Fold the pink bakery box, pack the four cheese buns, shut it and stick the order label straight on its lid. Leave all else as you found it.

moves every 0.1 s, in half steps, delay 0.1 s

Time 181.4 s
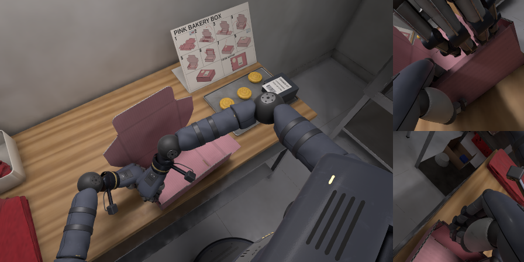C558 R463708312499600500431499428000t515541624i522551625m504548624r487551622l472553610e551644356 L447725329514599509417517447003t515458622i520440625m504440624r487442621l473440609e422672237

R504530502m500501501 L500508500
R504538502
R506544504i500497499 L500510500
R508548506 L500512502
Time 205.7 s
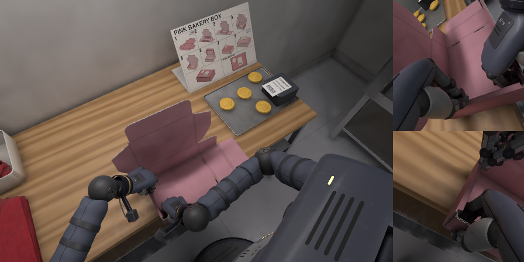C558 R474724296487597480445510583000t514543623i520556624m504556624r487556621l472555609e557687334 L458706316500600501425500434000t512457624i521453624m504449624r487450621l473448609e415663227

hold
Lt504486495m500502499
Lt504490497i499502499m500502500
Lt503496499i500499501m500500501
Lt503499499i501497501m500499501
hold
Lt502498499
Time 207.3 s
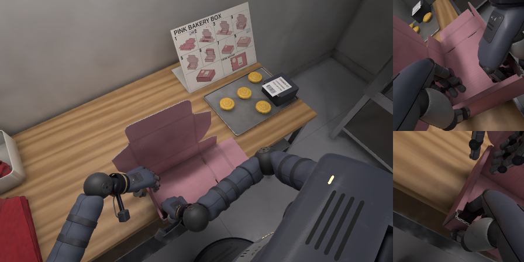C558 R474725296487597480445510583000t514543623i520556624m504556624r487556621l473554609e557687334 L457706316503600503415504447024t514473624i522434626m504434625r487435621l473433609e415663229

L500508502502510498500t501500500i499500499
Rt502524488i500488495l500501500 L498530500502506496500t501499500
L498548498502502494500
L500556498502500494500
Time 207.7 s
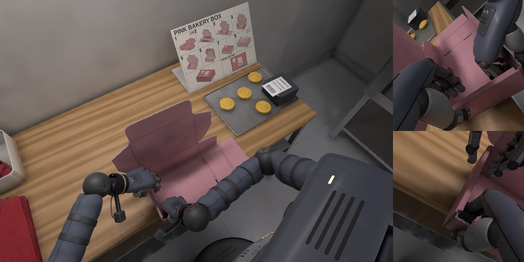C558 R474725296487597480445510583000t515543623i520556624m504556624r487556621l473554609e557687334 L457712317506600504413508451024t515473624i521434625m504434625r487434621l473431609e417666229

L500558500
L500558500502500498500
L500550500
L500528500
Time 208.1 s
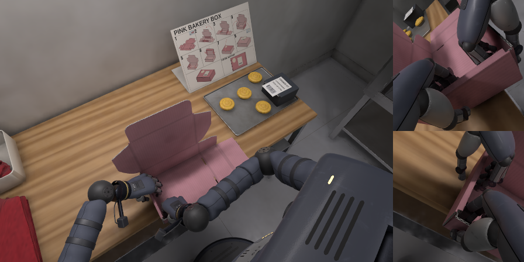C558 R474725296487597480445510583000t515543623i520556624m504556624r487556621l473555609e557687334 L457724317509600505413510451023t515472624i521434625m504434625r487434621l473431609e419671228

L500508500
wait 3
Rt501521490i500489496m500493497l500499500 Lt500498500i500501500m500501500r500501500l500502500
Rt500510496i500495498m500497498r500499500 Lt500495500i500504500m500505500r500505500l500505500
Rt500499500i500501500m500501500r500501500l500501500 Ll500505500
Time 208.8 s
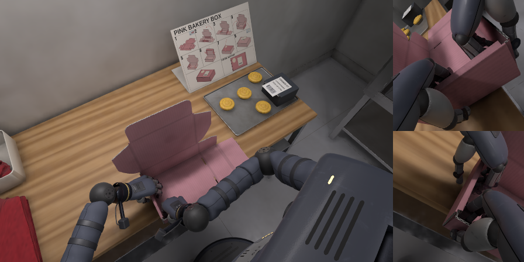C558 R474725296487597480445510583000t515543624i520556624m504556624r487556621l473554609e557687334 L457725317508600505413510451021t515471624i521435625m504435625r487435621l473433609e420671228

Rt500498500i500502500m500502500r500502500l500503500 Lt500496500i500504500m500505500r500505500l500506500
Rt500497500i500503500m500503500r500503500l500504500 Lt500496500i500504500m500505500r500505500l500506500
Rt500497500i500504500m500504500r500504500l500505500 Lt500496500i500504500m500505500r500505500l500506500
Rt500488500i500511500m500509500r500509500l500508500 Lt500496500i500504500m500505500r500505500l500506500
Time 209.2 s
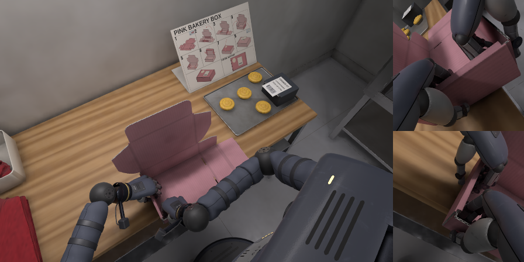C558 R474725296487597480445510583004t515540624i520558624m504559624r487558621l473557609e557687334 L457725317508600505413510451011t515467624i521439625m504441626r487441622l472440609e420671228

Rt500480501i500521501m500516501r500517500l498518500 Lt500501500i500505500m500500499r500501500l500506500
Rt500477501i500521501m500514501r501516501l499517501 Li500505500r500499500l500501500
Ri501512501m500513501r501512501l500515501 Li500505500m500498500
Rt500491500r500508500l501509500 Lt500497499i500503500r500501500l500500499
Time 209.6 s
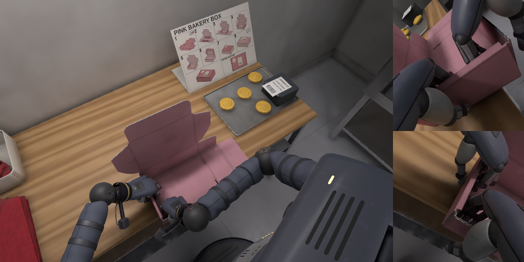C558 R474725296488597480445510583046t515517625i520580625m504576625r488576622l472577610e557687334 L457725317508600505413510451010t515468625i521444626m504442625r487442622l472443610e420671228

Rm500505500l501506499 Lt501484495i499506497m500503499r500502499l500502499
Lt503473490i499511494m500507497r501503499
Rt500499500r500501500 Lt504468486i499515493m500508496r501504499
Lt504471487i499516493l501502500
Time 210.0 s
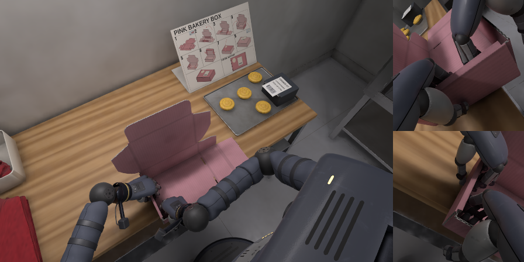C558 R474725296488597480446511583052t515514625i521580626m504580625r487581621l473583609e557687334 L457725317508600505413510451004t515463624i522445625m504444624r488444621l472444609e420671228

Lr500503499
Lr500504499l501503499
R504482502
R512456504
R518432507
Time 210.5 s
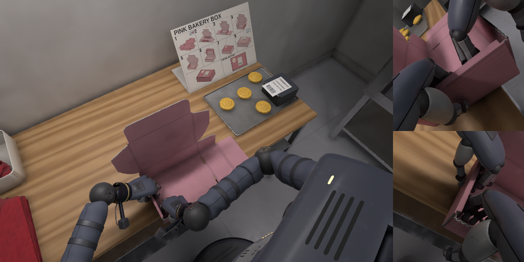C558 R475720297487597480446510583052t515514625i521580626m504580625r487581621l473583609e557686335 L457725317508600505413510452004t516463624i522445625m504444624r488445621l473445609e420671228

R524418507e491474522
R522414515504498500500e489468528
R515418524512496502500e487464528 L500500500
R505426536520492507500e487458530 L498500504500498500500t502473488i498518492r500504498l500501500
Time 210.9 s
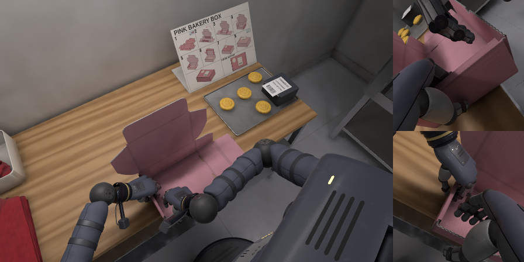C558 R479705299487597482445508583052t515514625i521580626m504580625r487581621l473583609e556682339 L457725317508600505413510451003t516463624i522444625m504444624r488445621l473445609e420671228

R495432544526490509500e491452534 L494500510500496500500
R491434550530490509500e493448534 L490500512500494500500
R488434552532490511500e499446534 L490500514500494500500
R488436552530490511500e503448532 L490500514500494500500
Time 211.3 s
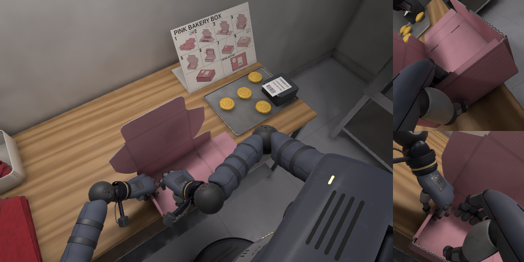C558 R477688311480598503439485577052t515514625i521580626m504580625r487581621l473583609e554669348 L455725319508600505415510449004t515463624i521445625m504444624r487445621l472445609e420671229

R487436550528490509500e505448532 L490500514500494500500
R481430547522490507500e501448526
R475424547516492504500e497446522 L498500504
R471422545512494502500e493446518 L500500500502498500500
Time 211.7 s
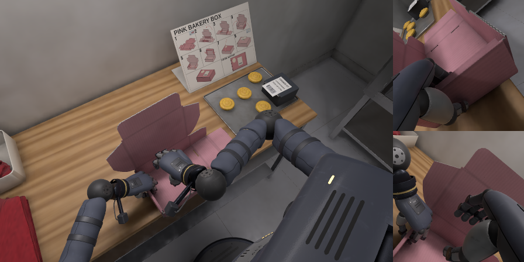C558 R473673322474595518435469569052t515514625i521580626m504580625r487581621l473583609e554658354 L454725321508600505416510447003t515463624i521445625m504445624r487446621l472445609e420671230

R467420543510494502500e490446514
R465418541508494500500e488446512
R465418541506494500500e488448508
R465416543506494500500e488446506
